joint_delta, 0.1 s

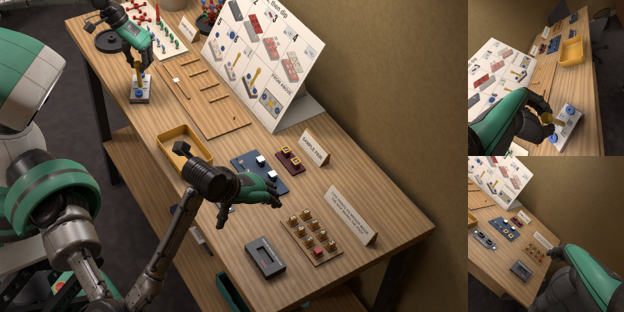R joints -48 77 107 112 95 -99 10, 365 -472 262, 0 0 -100, 100 0 0, 96, tips 15 -12 123, 21 106 124, 4 106 125, -13 107 122, -28 104 102. L joints 130 67 -113 104 118 -58 -30, 522 220 97, -1 1 -100, -50 87 1, 12, tips 15 -30 124, 24 -60 125, 6 -54 126, -10 -40 66, -22 -39 60. Torso joints 178. Base. Camera -129 -1064 1292, 41 52 -75, 79 -61 1

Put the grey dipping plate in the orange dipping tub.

L500500500500500500500488t501490498i499505499m500503498r500500497l501500498 B500500500
